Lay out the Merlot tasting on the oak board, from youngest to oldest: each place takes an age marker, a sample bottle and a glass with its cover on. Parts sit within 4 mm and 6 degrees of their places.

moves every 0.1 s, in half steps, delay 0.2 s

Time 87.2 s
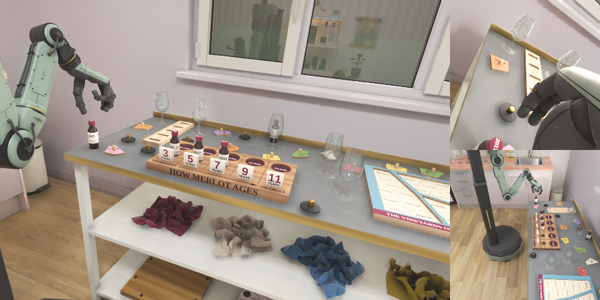C522 R388571496501600500565499576056t519518649i531593650m508594650r486548580e371576410

hold
hold
hold
R500514500t500505500i500496500m500496500
R500532500t500506500i500495500m500495500
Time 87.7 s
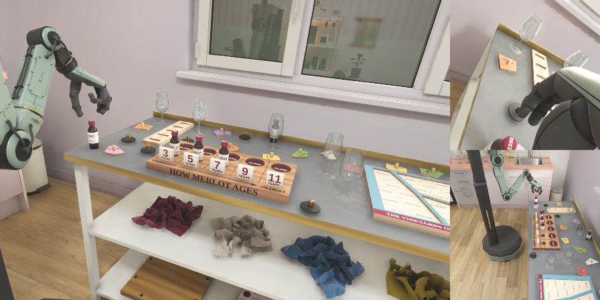C522 R386574497500600500564500577056t519518649i531593650m508594650r486548580e371576409

R500550500i500495500m500495500
R500560500t500504500i500494500m500495500
R500558500t500504500i500495500m500495500
R500548500502500499500t500504500i500494500m500495500
R500534500t500504500i500494500m500495500
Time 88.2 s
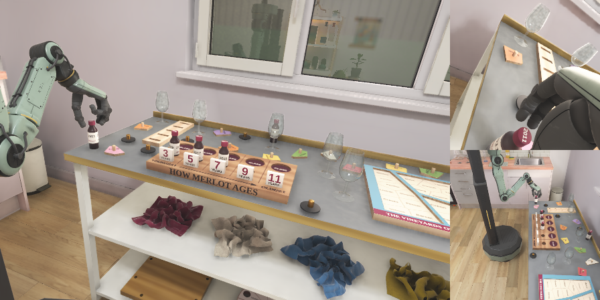C522 R386585497500600499564501577042t519525649i531586650m508586650r486548580e371577402

R499524498t500504500i500494500m500495500
R500512500t500504500i500494500m500495500
Rt500504500i500494500m500495500
Rt500499500i500499500m500495500
Rt500504499i499497499m500499499
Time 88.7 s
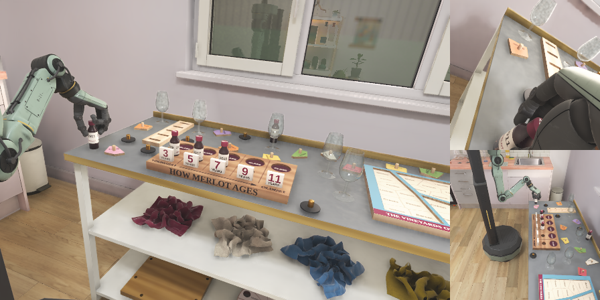C522 R386593497500600500564500577029t519530649i531577650m508579650r486548580e371577395

Rt501512497i499495498m500497498r500500497
Rt501515497i499493498m500496498r500500496
hold
Ri499493498m499494498r500500497
R500498500t502513497i499492498r500500497
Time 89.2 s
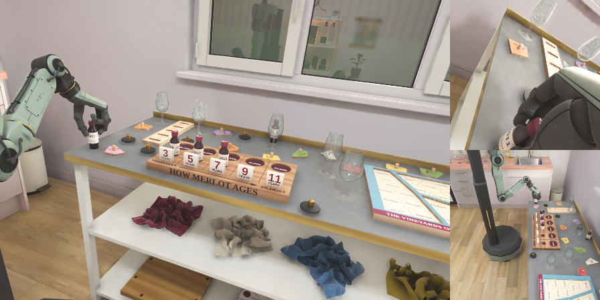C522 R386593497500600500564500577026t519531648i531576650m508577650r486548576e371577395

R500486500t502514497r500500497
R500474500m500494498r500501497
R500474500500502500500r500501497
R503476501t502515496i498491497r500501497
R522468507500504500500t502517495m500493497r500501497
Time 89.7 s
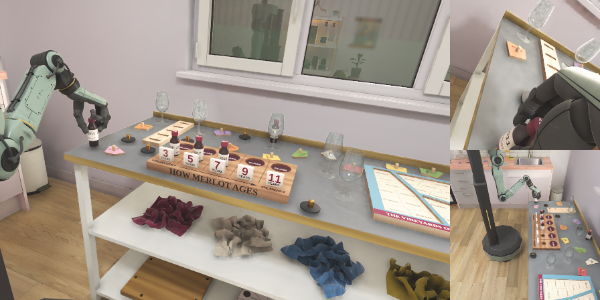C522 R386589497500600500564500577025t519532649i531576650m508577650r486549572e371577397

R545460513500506500500t502518495i498490497m500492497
R572466522500506500500r500501498
R592476528500506500500r500502499
R600486527500506500500
R603494523499506498500
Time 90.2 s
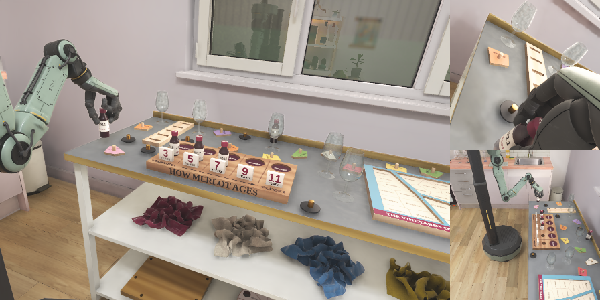C522 R398581501500600500568500574025t519532648i531576650m508577649r486551568e372576406

R604498515499508498500
R605496506501510497500
R606496497501510497500
R605496490502508499500
R606498486502508499500
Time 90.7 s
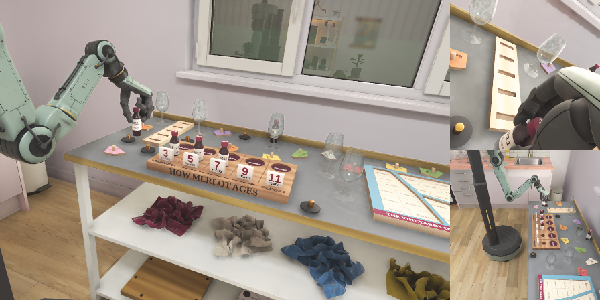C522 R427579505499600500573501568025t519532648i531576650m508577649r486552567e380574418

R604498480501510497500
R602496477499510498500
R601494473499510498500
R602496470501510497500
R602498470501510497500
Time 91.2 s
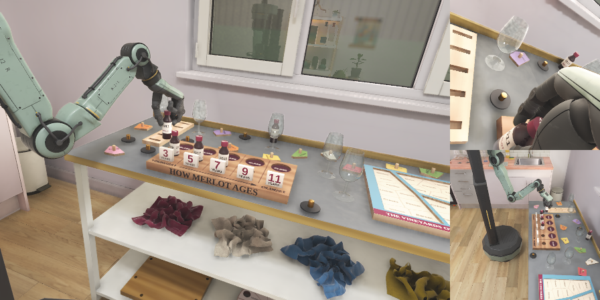C522 R456578500499600500578501562025t519532648i531576650m508577649r486552567e391571422

R600496471499512498500
R600496471499510498500
R599496469501510497500
R599496469501510497500
R599494467499510498500
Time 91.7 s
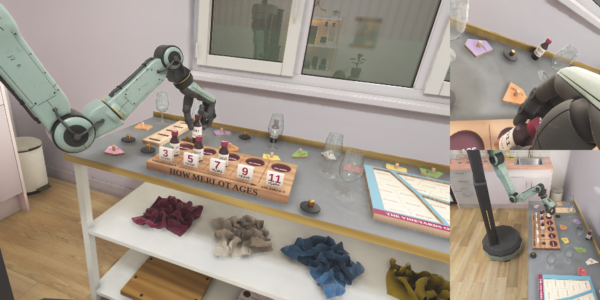C522 R485578491499600500584500554025t519532648i531576650m508577649r486552567e405567424

R600494465499510498500
R599496463501510497500
R595496458501510497500
R591496453499508498500
R589496447499508498500
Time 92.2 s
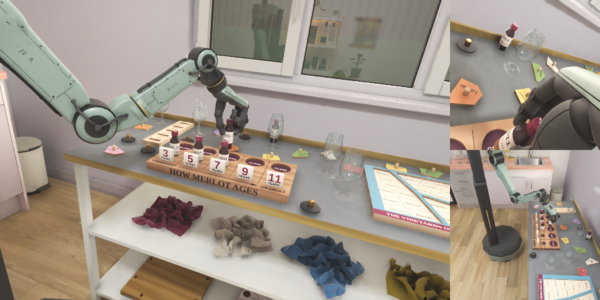C522 R513577481500600501589500546025t519532648i531576650m508577649r486552567e420559425

R585496441501508497500
R580496434501508497500
R573498426499508498500
R567500423500506500500
R561510428500506500500
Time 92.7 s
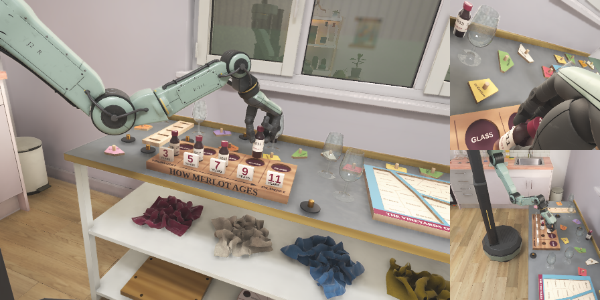C522 R537576464500600500592500539025t519532648i531576650m508577649r486552567e435550420

R553516437499506498500
R531514463
R511508485501502497500t501517496
R501514497
R498520501499502498500
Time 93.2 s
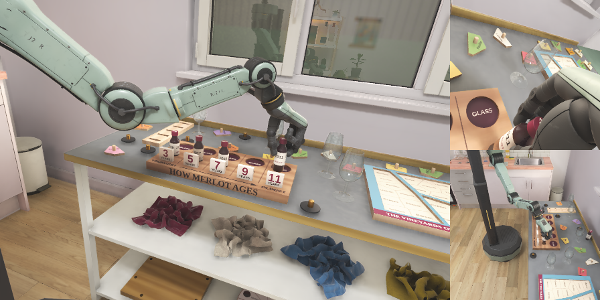C522 R550579449499600501594500535025t519532648i531576650m508577649r486552567e443544413

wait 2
R500498500
hold
R498500501
R498508501
R498514501
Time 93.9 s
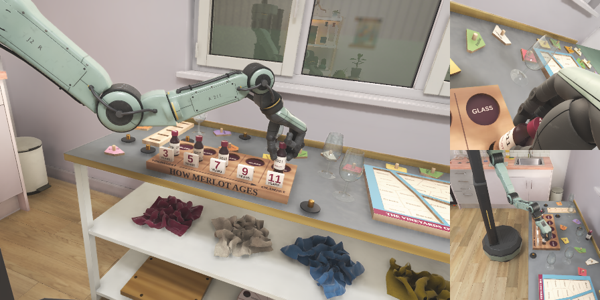C522 R550582448500600501594499534025t519532648i531576650m508577649r486552567e442546413

R498516501
R498516501
R500520500
R500522500
R500520500
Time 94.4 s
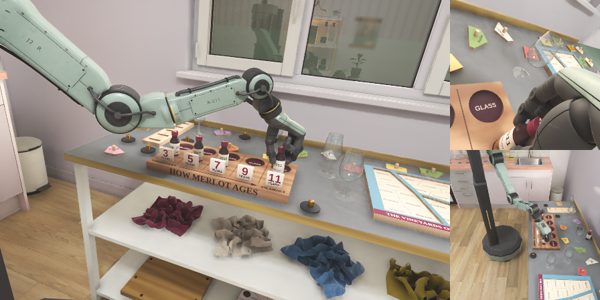C522 R550586449500600501594499534025t519532648i531576650m508577649r486552567e441546413

R500516500
R500508500
hold
hold
R499502498501500502500t501509498i499495499m500496499
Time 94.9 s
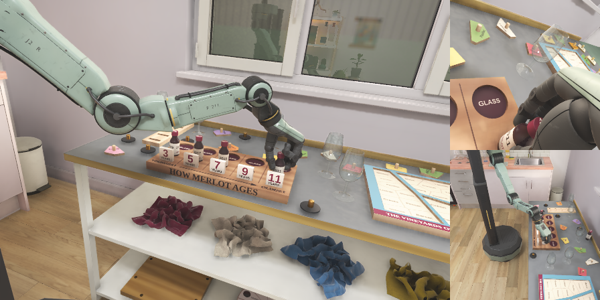C522 R550591449500600501594499534025t519532648i531576650m508577649r486552567e441547413

R499500498t500499500i500499500m500499500
Ri500501500m500501500
R498500501
Rt500500499i500501500m500501500
Rt500499500i500501500m500501500
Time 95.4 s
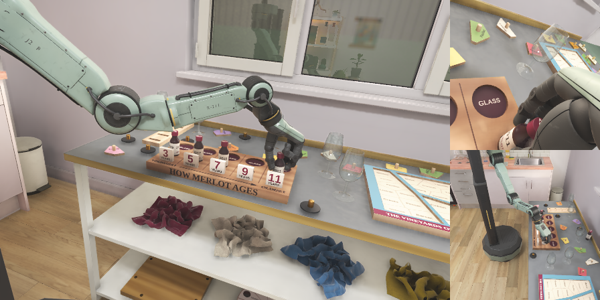C522 R550591449500600501594500534028t519530649i531577650m508578650r486552567e441547413

Rt500495500i500505500m500506500r500500501
Rt500495500i499509499m500508499r500498505
R500498500t500497500i499507500m500506500r500499506
Rt501500500m500502500r500499506
Rr500499506
Rr500498505
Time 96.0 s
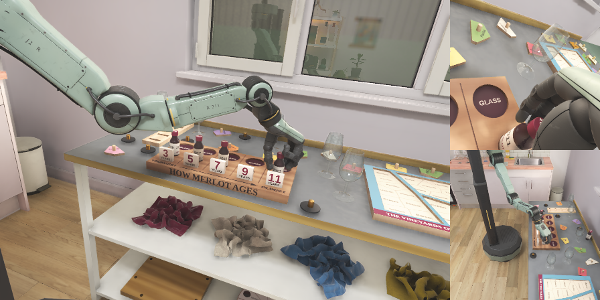C522 R550591449500600501594500534041t519525648i531585650m508586649r486551572e441547413

R500490500t500497500i500503499m500504500r500498504
R500472500t500493500i500507499m500507500
R500446500t500490500i500510500m500510500
R500418500t500489500i500511500m500510500
R492418507500498500500t500492500i500508500m500508500
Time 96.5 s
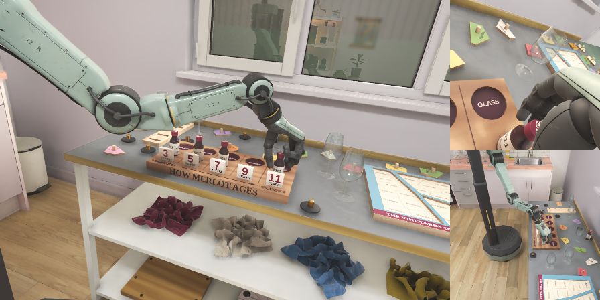C522 R550588449500600501594500534048t519523648i530589649m508590650r486548579e441546413

R482442522
R465466543500498500500
R447474565500496500500
R433480578499494503500
R430482582499494503500
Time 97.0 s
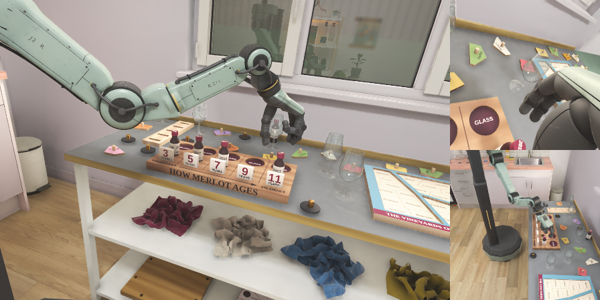C522 R546571453501600501593499535070t519512648i531601650m508601650r486548580e442545416

R430488582500496500500
R432490581500494500500
R430492582501494502500
R430492582501494502500
R430492582500494500500
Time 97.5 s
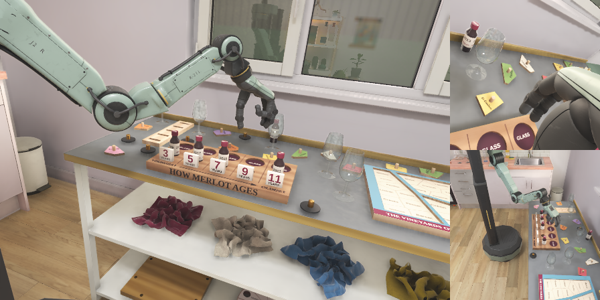C522 R527566476501600501592499540070t519512648i531601650m508601650r486548580e433550426

R432492581498494501500
R430494582499492503500
R433492583501492502500
R432492581500492500500
R430490582500494500500
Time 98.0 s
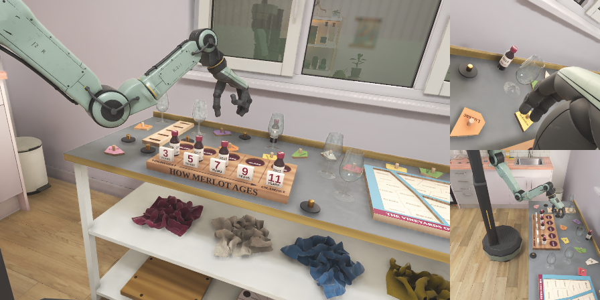C522 R508564499500600500589500546070t519512648i531601650m508601650r486548580e424552436

R430492582501494502500
R432492581501492502500
R432492581500492500500
R430492582502494499500
R430492582502494499500
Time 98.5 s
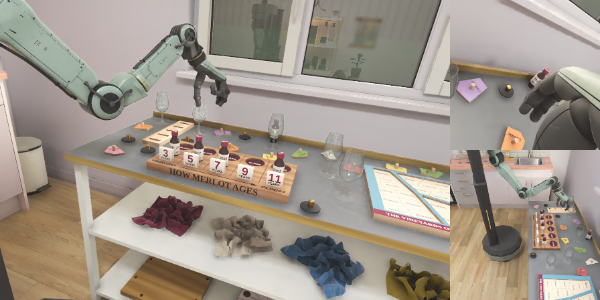C522 R488562522500600500586500551070t519512648i531601650m508601650r486548580e417550447

R432490581500492500500
R430490582500492500500
R430492582500494500500
R430492582501494502500
R432492581501494502500
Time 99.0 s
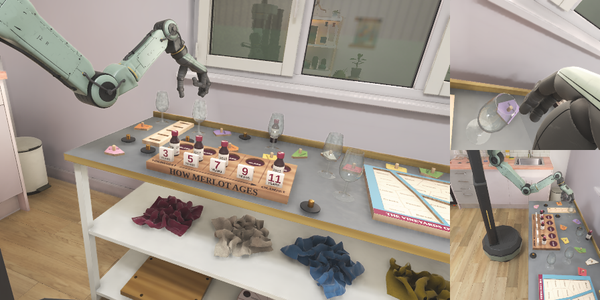C522 R469560545500600500582500557070t519512648i531601650m508601650r486548580e409545459

R432492581502494499500
R432492581502494499500
R430494582
R430496582502496499500
R434502576502494499500
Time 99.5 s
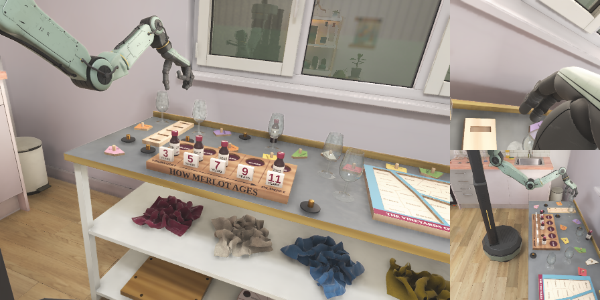C522 R450558567500600500579500561070t519512648i531601650m508601650r486548580e401535472

R442506567
R457512550
R474516533502498499500
R489516515
R498508505
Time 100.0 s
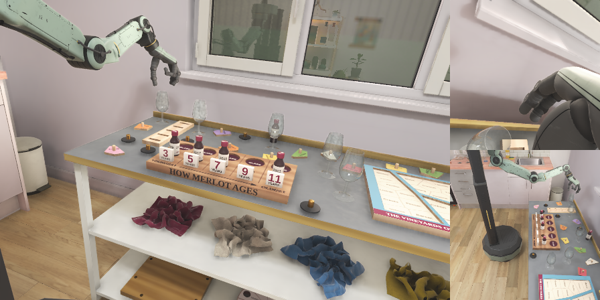C522 R433559587500600499577500564070t519512648i531601650m508601650r486548580e393522483

R500502500
hold
hold
R500520500t500505500i500496500m500497500
R502542499t500507500i500494500m500495500
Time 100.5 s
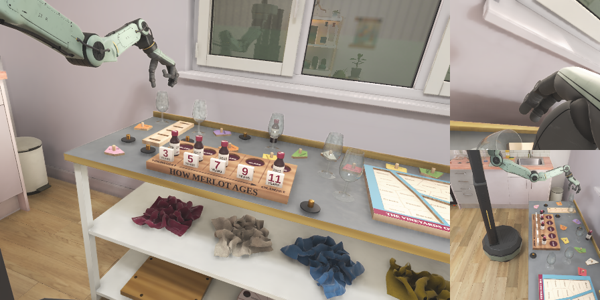C522 R432561589500600500577500564070t519512648i531601650m508601650r486548580e392521484

R502556499
R500558500t500504500i500495500m500495500
R499548498t500503500i500495500m500495500
R500532500t500503500i500495500m500495500
R500514500t500503500i500496500m500495500
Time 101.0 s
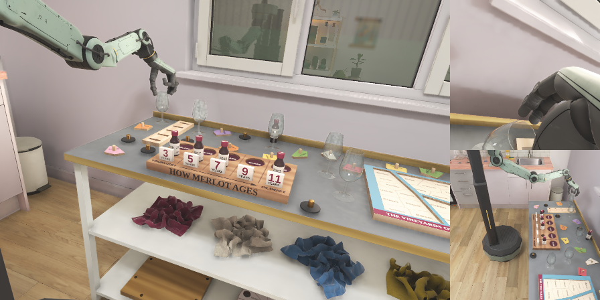C522 R432572589500600500577500564058t520518648i530595650m508596650r486548580e392523483

Rt500499500i500496500m500495500
Ri500496500m500495500
Rt500503500i500499500m500499500
Rt501512499i500498500m500499499r500501498
Rt501519497i500496499m500496498r500500496
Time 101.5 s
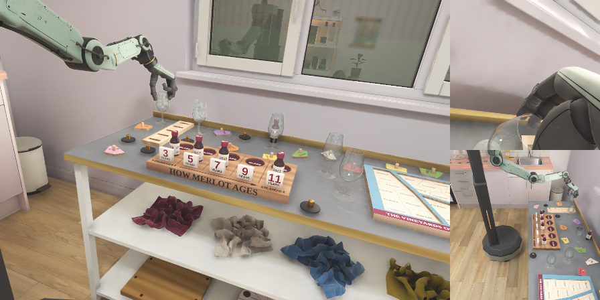C522 R432576589500600500577500564050t519518649i531588650m508587650r486548580e391524482

Rt501518497i499493499m500493498
Rt501518497i499490498m500490498r500500497
Rt501517497r500500497
R500488500r500500497
R500476500r500501497
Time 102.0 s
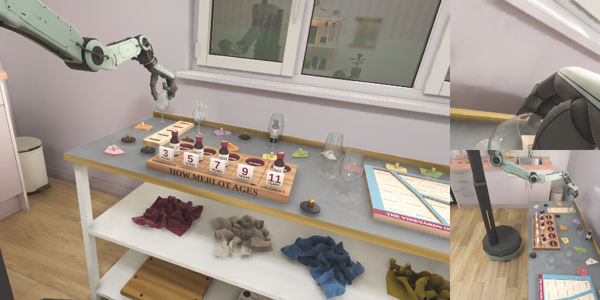C522 R432576589500600500577500564047t520523648i531589650m508589650r486549575e391524482

R500470500r500501497
R502472495
R511470477r500501497
R520468456
R527472436
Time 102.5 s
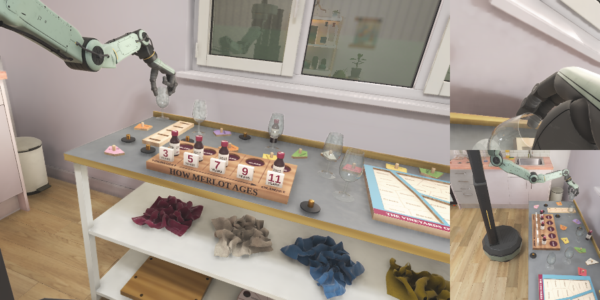C522 R432570588500600500577500564047t520523648i531588650m508588650r486549570e392524482

R532476426r500502498
R535482416
R539486411
R541490405
R543492403
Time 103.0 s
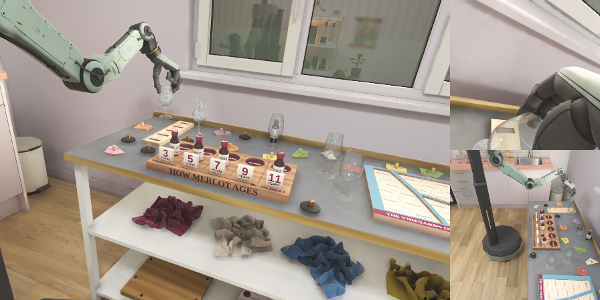C522 R440564569500600501576499564047t520523648i531588650m508588650r486552567e395539471

R542494401
R542496401
R543496403
R543494403
R543494403
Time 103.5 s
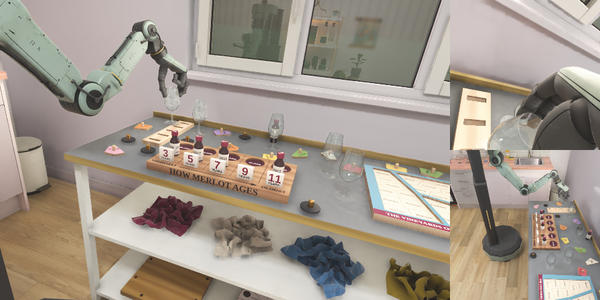C522 R452562542500600501577499564047t520523648i531588650m508588650r486552567e399552456

R543496403
R543500403
R543502403
R540506408
R537512418
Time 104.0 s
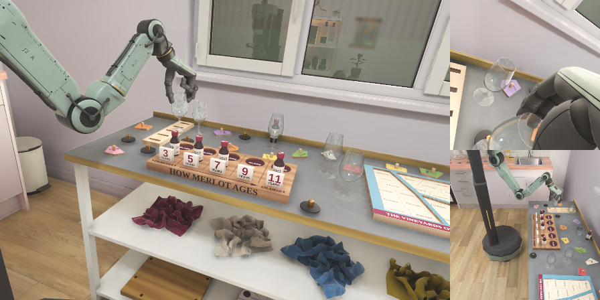C522 R463561515500600501576499564047t520523648i531588650m508588650r486552567e404560441

R525514441
R512508470
R505508492
R501518497
R500516500
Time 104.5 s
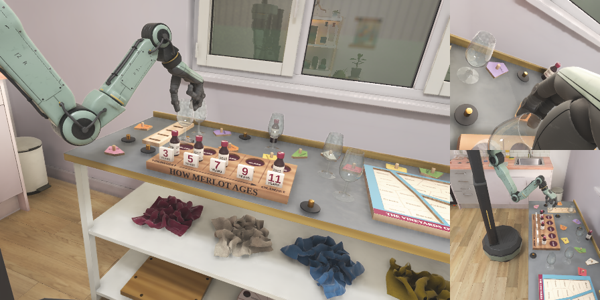C522 R470563499500600501576499564047t520523648i531588650m508588650r486552567e405564431

R500506500
hold
hold
hold
R502506499
R504512499
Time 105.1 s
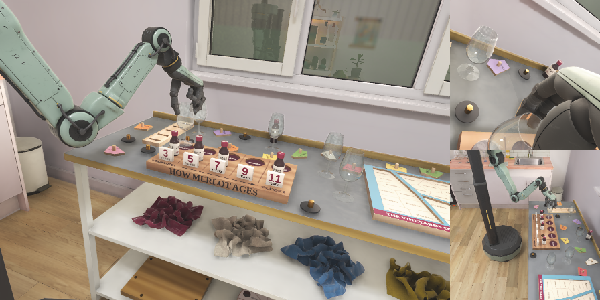C522 R470566499500600500577500564047t520523648i531588650m508588650r486552567e404565429

R502516499
R500516500
R498514501499500498500
R496510501499500496500
R496504501
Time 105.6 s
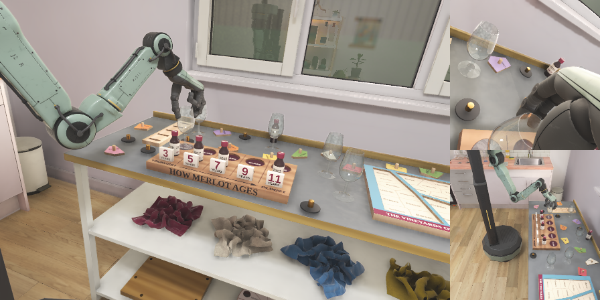C522 R471570499500600500577500564047t520523648i531588650m508588650r486552567e403566428

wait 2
Rt502513498i499493499m500493498
R500500500t501504500i500498500m500498500
Rt500499500i500501500m500501500
R500500500
Ri500501500m500501500
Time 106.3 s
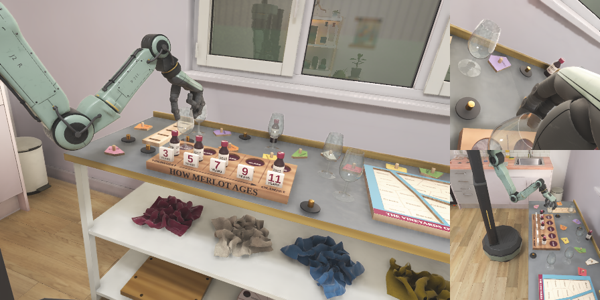C522 R471571499502600500577499564048t520522649i531589650m508589650r486552567e402566428

Rt500499500i500501500m500501500
Rt500497500i500503500m500503500
Rt500494500i500506500m500507500r500498504
R500498500t500496500m500505500r500498506
Rr500499506
Rr500499507
Rr500499506
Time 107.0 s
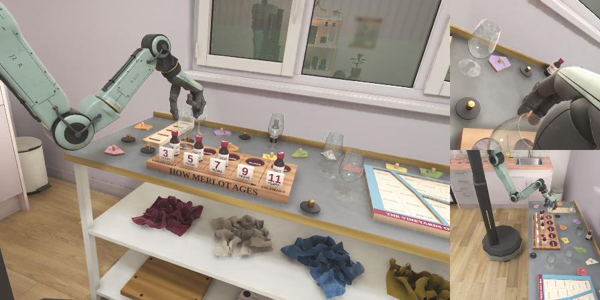C522 R470571499502600500577499564061t519516649i531595650m508596650r486550571e402566428

R500492500t500498500i500503500m500503500r500499505
R500476500t500495500i500505500m500505500
R500452500t500496500r500499501
R500428500
R500432513
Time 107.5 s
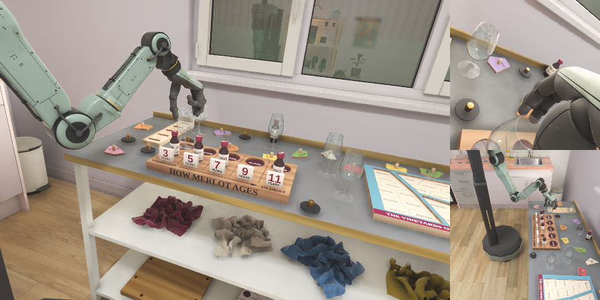C522 R471568499502600500577499564066t519514649i531599650m508599650r487549579e403566429

R505460537
R509484563
R513492585501500502500
R514494595
R513496598
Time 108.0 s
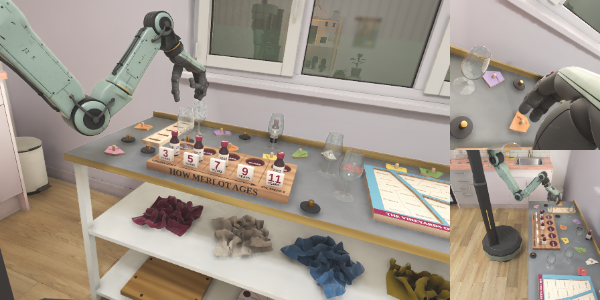C522 R472555507501600500577499564070t519512649i531601650m508601650r487548579e410558439

R514500599
R514504599
R514508599502500499500
R516510599
R514512589
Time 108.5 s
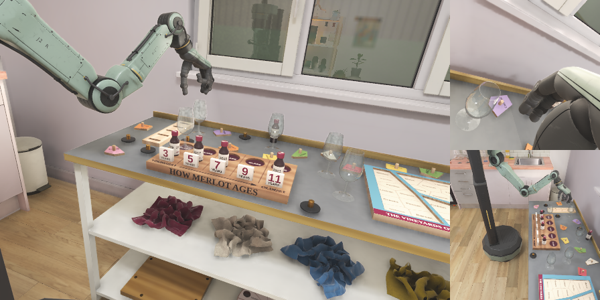C522 R476555534500600499577501564070t519512649i531601650m508601650r487548579e414546454

R510516577
R508520557504500499500
R504522535
R502518516
hold
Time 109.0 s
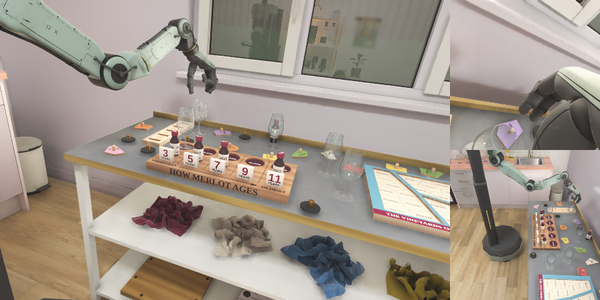C522 R479559556500600499577501564070t519511649i531601650m508601650r487548579e416533466

hold
R500502500
hold
hold
R499520498t500505500i500496500m500496500
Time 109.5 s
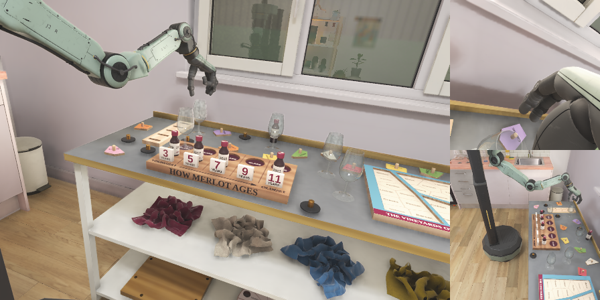C522 R479561558500600500577500564070t519511649i531601650m508601650r487548579e416532467

R501540497t500506500i500495500m500495500
R502556499t500506500i500495500m500495500
R500558500t500504500i500495500m500495500
R499550498t500504500i500495500m500495500
R500530500i500495500m500495500
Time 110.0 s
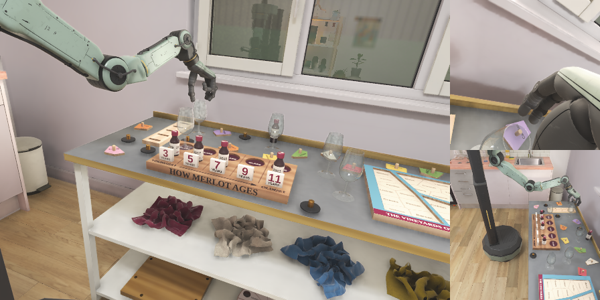C522 R480569558500600500577500564060t520517649i531596650m508596650r487548579e415535465

R500514500t500503500i500495500m500495500
Rt500498500i500495500m500495500
Rt500498500i500499500m500495500
Rt500507499i499498500m500498499
Rt501516498i499495499m500497498r500500497
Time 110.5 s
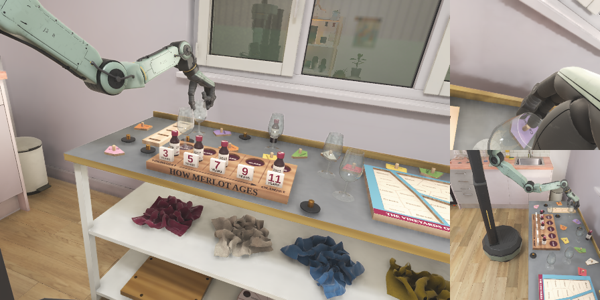C522 R480576558500600500577500564050t520520649i531589650m508589650r487548579e414537464

Rt501521497i499493499m500494498r500500496
Rt501518497i499492498
Rt501518497i499490498m499490498r500500497
R500498500r500500497
R500486500r500500497
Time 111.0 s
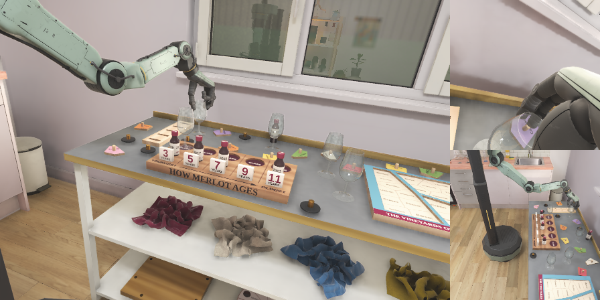C522 R479577558500600500577500564047t519522648i531589650m508589650r487548576e414537464

R500474500m500491498r500501497
R500470500
R501472497r500501497
R510466486
R520462467r500501498
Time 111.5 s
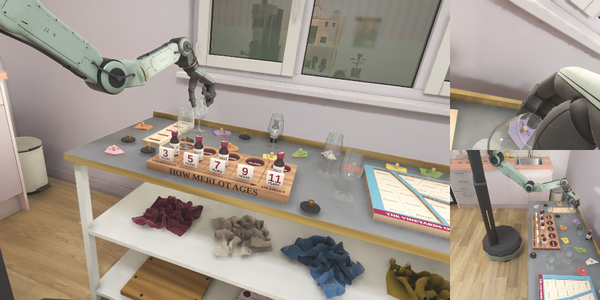C522 R479572558500600500577500564047t519522649i531588650m508588650r487549571e415536464

R534466442
R547472420r500502498
R550482411
R547490408
R535494406
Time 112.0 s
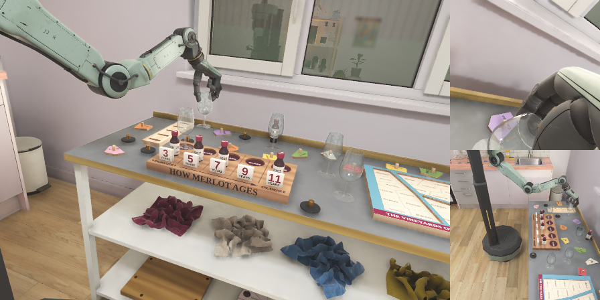C522 R487564546500600501577499564047t519522649i531588650m508588650r486551568e418539459

R525494401
R513494399
R504494396
R494494398
R486498401
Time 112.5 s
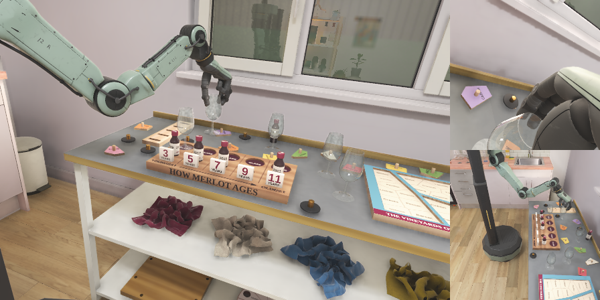C522 R495561519501600501576499564047t519522649i531588650m508588650r486552567e422548444

R485510409
R486518422
R491516452
R497510482
R499514498
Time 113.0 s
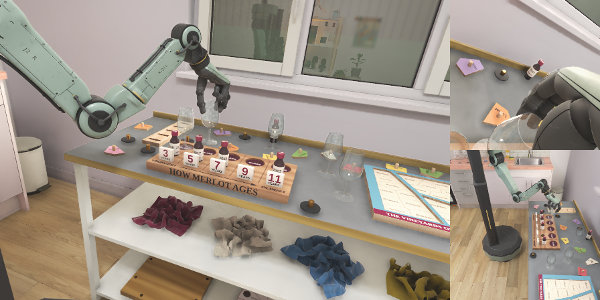C522 R492563493501600501576499564047t519522649i531588650m508588650r486552567e418559430

R501518502
R500512500
hold
hold
hold
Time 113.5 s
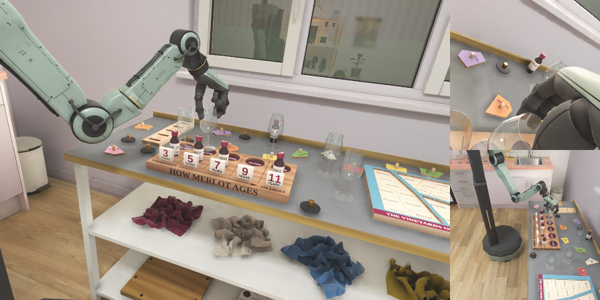C522 R492566491500600500576500564047t519522649i531588650m508588650r486552567e416560428

R502508499
R504514499
R502516499
R500516500
R499514503499500498500
